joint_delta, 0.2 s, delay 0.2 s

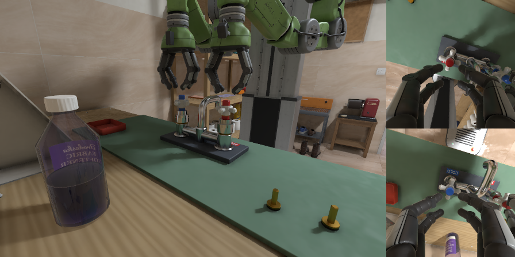R joints -17 -7 86 36 115 153 27, 505 -70 188, -1 0 -100, -26 97 0, 29, tips 18 -22 147, 18 22 147, -18 22 147, -18 -22 147. L joints -17 -17 87 47 107 162 -130, 473 77 185, 0 0 -100, 26 -96 0, 28, tips 18 22 147, 18 -22 146, -18 -22 146, -18 22 146. Torso joints 825. Base. Camera 911 328 228, -73 -62 -30, -65 76 0

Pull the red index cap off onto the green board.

R500489498504531465465500t500499500i500500500m500500500r500500500 L501494500498533467599501i500500500m500500500r500500500 T498 B500500500
